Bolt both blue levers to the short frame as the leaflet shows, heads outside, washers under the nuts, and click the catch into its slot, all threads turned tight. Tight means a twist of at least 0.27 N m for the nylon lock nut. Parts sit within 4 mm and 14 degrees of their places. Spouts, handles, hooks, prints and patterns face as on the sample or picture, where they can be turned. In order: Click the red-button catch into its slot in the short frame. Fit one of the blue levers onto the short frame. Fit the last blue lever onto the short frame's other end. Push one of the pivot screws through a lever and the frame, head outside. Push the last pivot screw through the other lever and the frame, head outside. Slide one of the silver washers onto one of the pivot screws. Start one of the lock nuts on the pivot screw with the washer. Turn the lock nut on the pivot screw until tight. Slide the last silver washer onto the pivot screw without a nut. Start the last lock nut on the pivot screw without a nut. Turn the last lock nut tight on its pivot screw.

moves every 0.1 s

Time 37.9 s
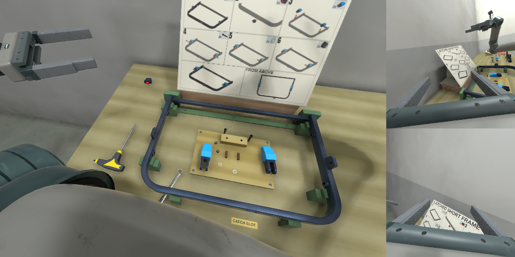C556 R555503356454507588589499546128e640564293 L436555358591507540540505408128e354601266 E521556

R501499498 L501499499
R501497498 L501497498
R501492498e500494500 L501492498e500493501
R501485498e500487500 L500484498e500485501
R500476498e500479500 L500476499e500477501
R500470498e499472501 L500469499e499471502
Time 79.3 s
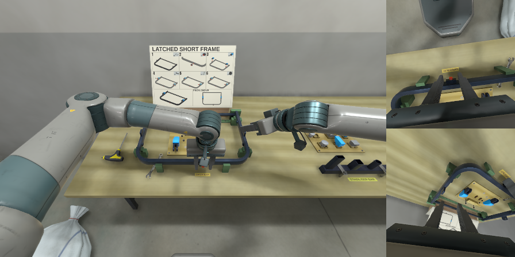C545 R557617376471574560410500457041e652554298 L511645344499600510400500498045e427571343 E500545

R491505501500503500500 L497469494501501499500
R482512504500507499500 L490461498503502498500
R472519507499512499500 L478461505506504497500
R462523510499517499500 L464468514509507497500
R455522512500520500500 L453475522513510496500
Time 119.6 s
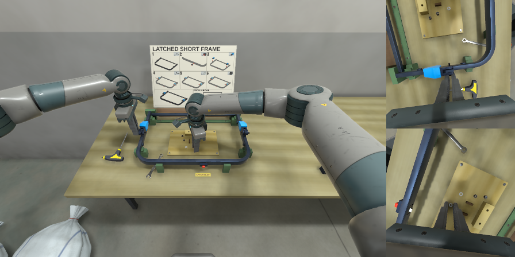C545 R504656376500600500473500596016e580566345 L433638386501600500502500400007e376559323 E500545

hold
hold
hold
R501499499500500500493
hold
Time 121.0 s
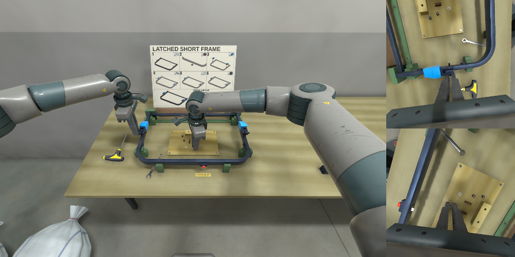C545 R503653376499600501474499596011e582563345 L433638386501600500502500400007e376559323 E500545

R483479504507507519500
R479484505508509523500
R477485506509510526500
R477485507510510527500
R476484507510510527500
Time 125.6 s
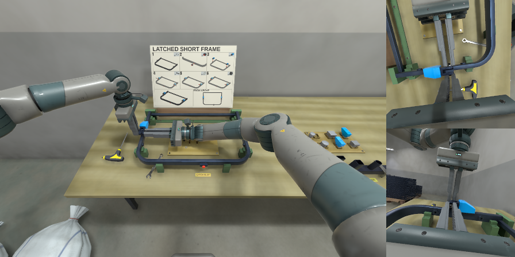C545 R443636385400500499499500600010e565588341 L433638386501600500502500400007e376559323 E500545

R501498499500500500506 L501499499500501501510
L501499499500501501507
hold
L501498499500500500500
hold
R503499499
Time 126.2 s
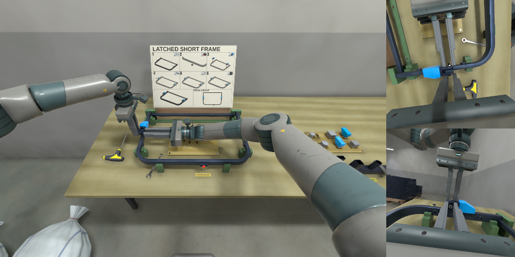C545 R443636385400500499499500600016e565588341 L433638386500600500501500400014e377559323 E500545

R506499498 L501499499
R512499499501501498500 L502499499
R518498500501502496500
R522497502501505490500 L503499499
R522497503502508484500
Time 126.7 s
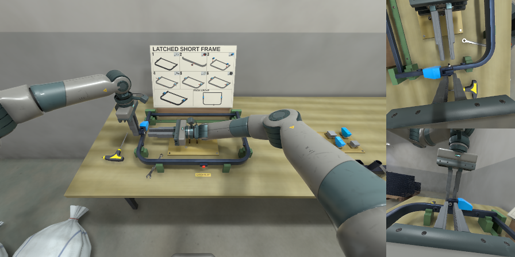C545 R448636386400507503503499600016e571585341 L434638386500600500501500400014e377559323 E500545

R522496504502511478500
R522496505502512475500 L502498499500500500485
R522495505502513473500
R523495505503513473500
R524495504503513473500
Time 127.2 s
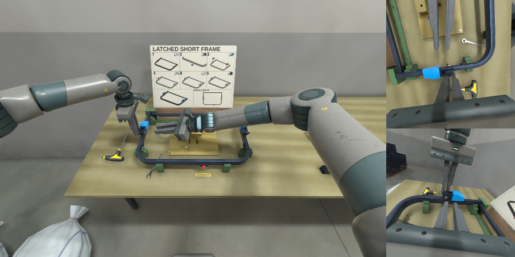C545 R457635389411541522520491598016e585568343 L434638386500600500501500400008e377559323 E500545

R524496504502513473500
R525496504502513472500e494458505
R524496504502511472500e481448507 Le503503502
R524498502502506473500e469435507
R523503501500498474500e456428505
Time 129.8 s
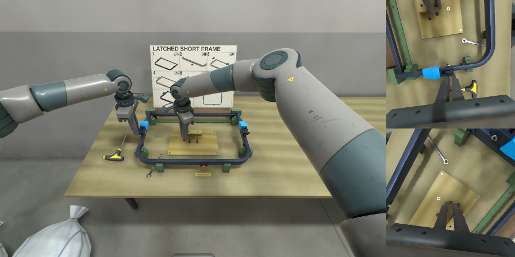C545 R489649391500600500456500590016e553545347 L434638386500600500501500400008e377559323 E500545

R501520498
R500517498
R501510499
R501506499
hold
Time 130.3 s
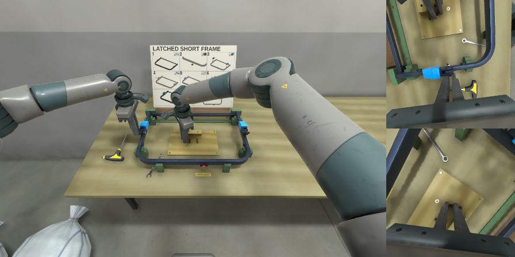C545 R489656390500600500456500590016e552549347 L434638386500600500501500400008e377559323 E500545

hold
hold
R501499499500500500484
hold
hold
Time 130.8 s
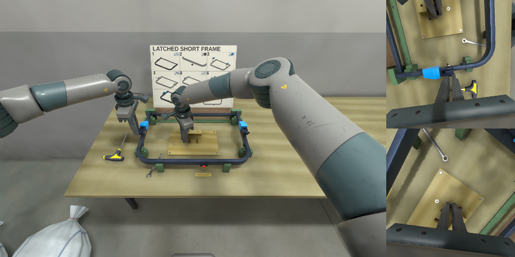C545 R489656390500600500456500590009e552550347 L434638386500600500501500400008e377559323 E500545

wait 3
R501494499
R500488499500501501500
R498479499501503503500
R495474499502506507500e512482500
R490474499503510512500
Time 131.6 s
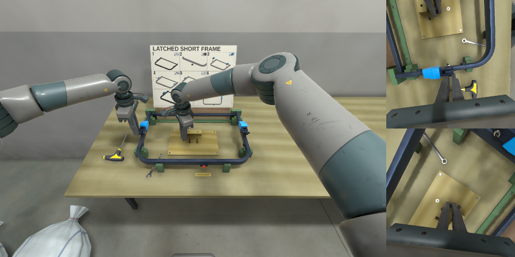C545 R488651390498600501459498591009e554546347 L434638386500600500501500400008e377559323 E500545

R485477499504514517500
R481480499505517521500
R479481500506519523500
R479482500507520524500
R479481500506520524500
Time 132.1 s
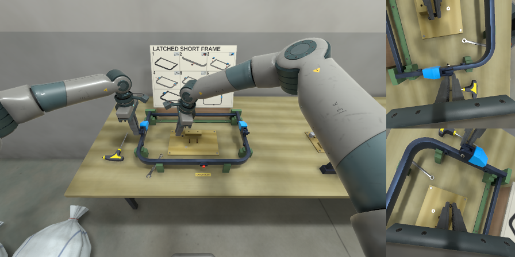C545 R480643391471595513485482597009e567538346 L434638386500600500501500400008e377559323 E500545

R480482500506519523500
R481482500505518522500e518497498
R482484499505517521500e522510499
R483485498504516521500e533536500
R483486498503513523500e540556498 Le503502502
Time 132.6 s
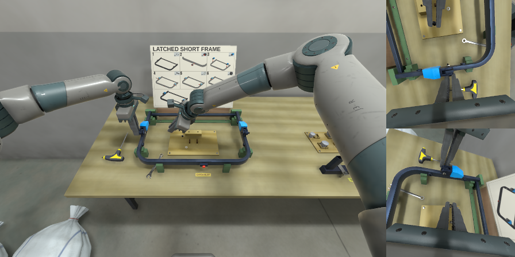C545 R472636391449580530518475595009e576538346 L434638386500600500501500400008e377560323 E500545

R483488499502508525500e541566495 Le503503502
R482492498501502527500e534563493 Le503500502
R482497496499494528500e522550493
R482500494498489528500e511532495
R483500494498487529500e497519499
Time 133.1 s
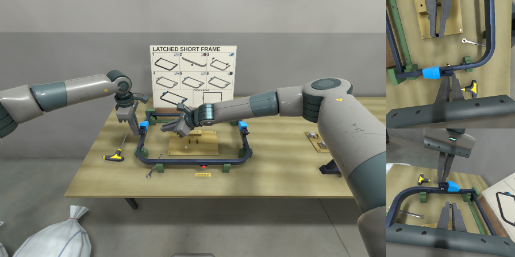C545 R463634390423557529526486595009e589561343 L434638386500600500501500400008e377559323 E500545

R484500495498487529500e485515502
R485500493498486529500
R485500491498485529500
R486500490498485528500
R485500491498487526500
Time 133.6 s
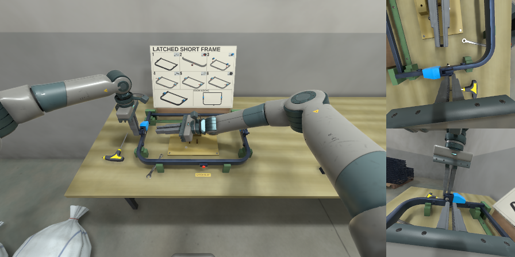C545 R457635388404524512512497599009e581571344 L434638386500600500501500400008e377559323 E500545

R484501493498490521500
R484502495499493515500
R486503497
R490502498
hold
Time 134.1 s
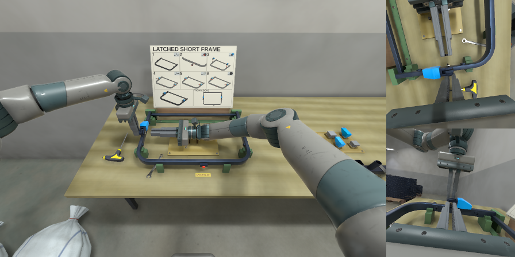C545 R450637386400500499499500600009e569584342 L434638386500600500501500400008e377559323 E500545

hold
hold
hold
R499499499
R498499499
R496499498
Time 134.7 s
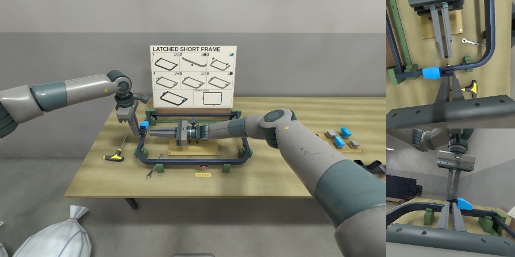C545 R449637386400500499499500600009e568585342 L434638386500600500501500400008e377559323 E500545

R495499498
R494499499
R494499499
R495499499
R495498499
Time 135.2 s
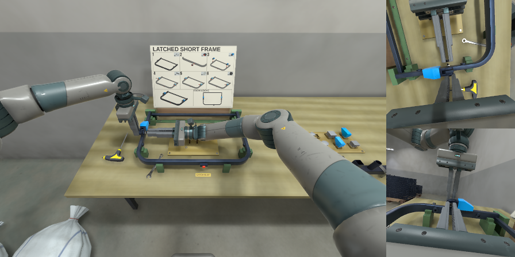C545 R446637386400500499499500600009e566585342 L434638386500600500501500400008e377559323 E500545

R495498499
R495498499
R495499499
R501498499 L501499499
R501498498
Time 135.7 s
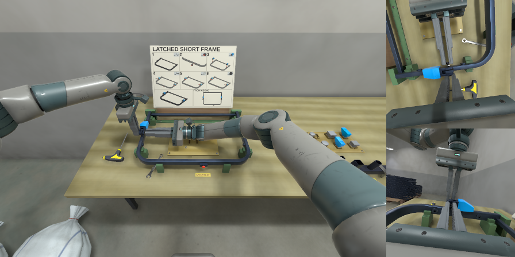C545 R444637386400500499499500600009e564585342 L434638386500600500501500400008e377559323 E500545

R503498498
hold
hold
hold
hold
R501499499500499500500
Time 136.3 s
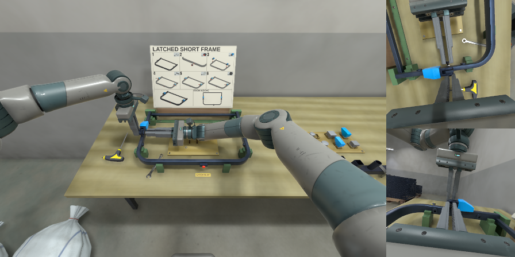C545 R445637386400500499499500600009e565585342 L434638386500600500501500400008e377559323 E500545

R502499499
R502498499
R501497499
R499497499
R497498499
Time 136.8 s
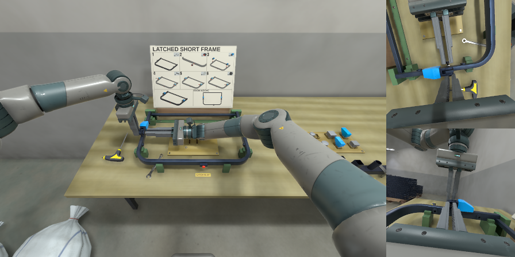C545 R445636386400500498498500600009e564585342 L434638386500600500501500400008e377559323 E500545

R496498498
R501499499 L501499499
hold
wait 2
R501498498
hold
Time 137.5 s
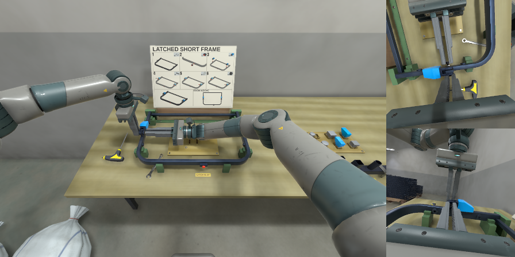C545 R445636386400500498498500600009e564585342 L434638386500600500501500400008e377559323 E500545

hold
R502498499
R503498499
R503499499501500500500
R502501498
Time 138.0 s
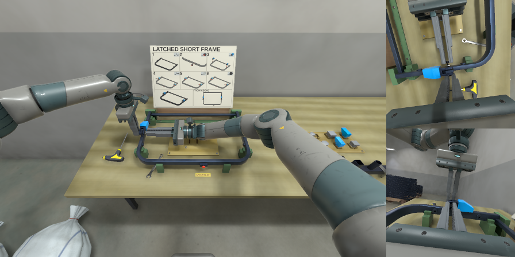C545 R445636386400500499499500600009e564585342 L434638386500600500501500400008e377559323 E500545

R500501498
R497501498
R496499499
R495499499
hold
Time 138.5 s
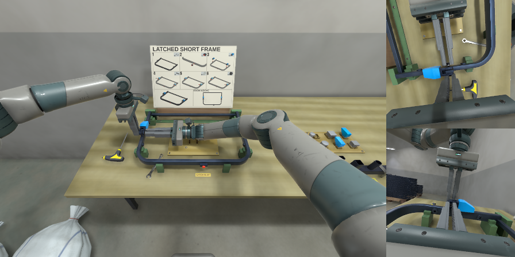C545 R444637386400500498498500600009e563585342 L434638386500600500501500400008e377559323 E500545

hold
hold
L501499499500500500500
hold
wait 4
R501498499493501500500
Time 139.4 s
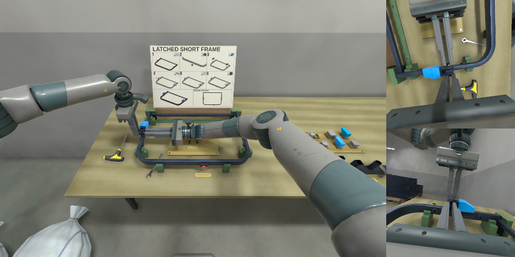C545 R443637386400500498498500600009e563585342 L433638386500600500501500400008e377559323 E500545

R500498499478501500500
R500498499463501500500
R499498499455500501500
R499498499452500501500
R499498499452500500500
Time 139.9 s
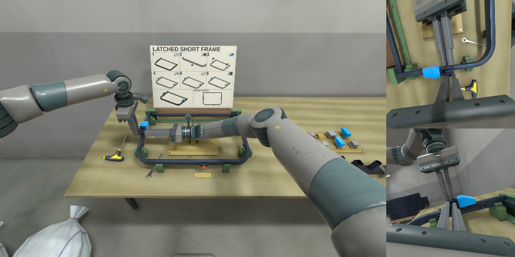C545 R443637386400500499499546589009e561583342 L433638386500600500501500400008e377559323 E500545

R499498499451500500500
R499498499451500500500
R499499499451500500500
R499499499452500500500
R499499499452500500500
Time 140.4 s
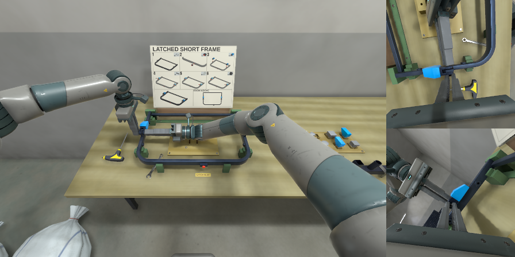C545 R443637386400500498499593537009e558581343 L433638386499600500501500400008e377559323 E500545

R499499499459501500500
R499499499473501500500
hold
hold
hold
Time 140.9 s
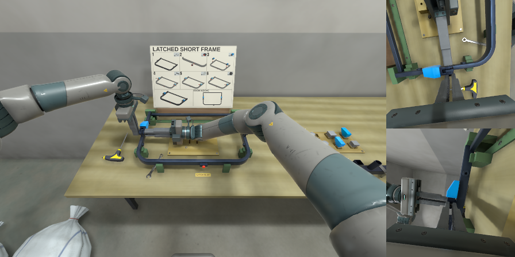C545 R443637386400500499500600500009e557579343 L433638386499600500501500400008e377559323 E500545

hold
R499499499525500500510e501508497
R499499499551500500507
R500499499570500500500
R502499499575500500500
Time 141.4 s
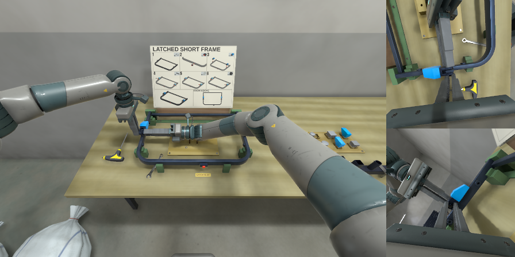C545 R442637386400500499499585553016e559582343 L434639386500600500501500400008e377559323 E500545

R502498498576500500500
R501499498576500500500
R501499498577500500500
R501499499577500500500
R501499499577500500500
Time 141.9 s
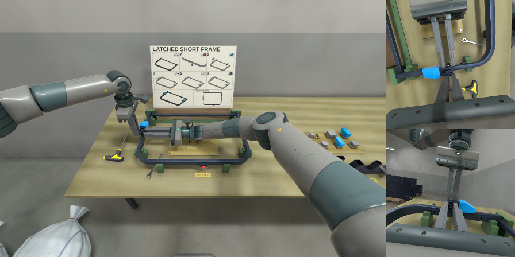C545 R442637386400500499499489599016e563586341 L434639386500600500501500400008e377559323 E500545

R502499499576500500500
R501499498576500500500
R501499498576500500500e505520492
R501498498576500500500
R502499499572500500500
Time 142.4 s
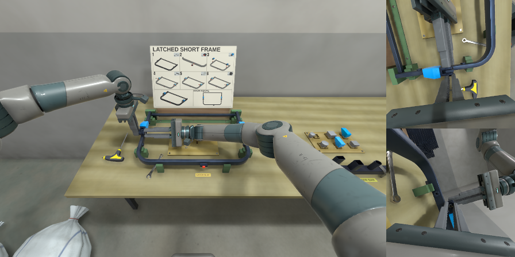C545 R442637386400500499499406533016e566593339 L434639386500600500501500400008e377559323 E500545

R502498499551500500500
R501499499528500500500
hold
hold
hold
hold
